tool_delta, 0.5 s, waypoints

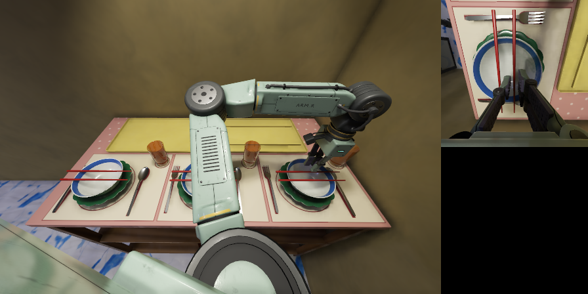R 327 420 306, 0 100 0, 0 0 100, 14. Base. Head 20 47. Camera 534, 0 73 68, 100 0 0

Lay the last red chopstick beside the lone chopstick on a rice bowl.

R503500462500500500540 B500500500 E499500
